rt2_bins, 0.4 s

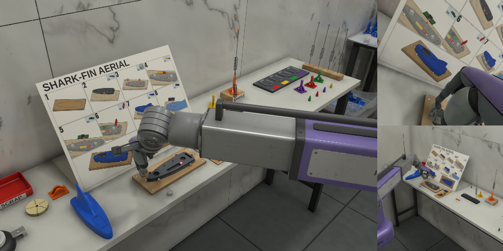R 719 261 48, 0 0 -100, 91 -41 0, 0, tips 15 35 122, 16 61 122, 7 32 71, -8 29 65, -17 31 56. Base. Camera 161 682 629, 57 -62 -54, -73 -68 0

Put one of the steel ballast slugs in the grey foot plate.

0 119 103 120 128 128 128 255 128 128 128 128 128 128 128 128 128 128 128 128 128 128 128 128 128 128
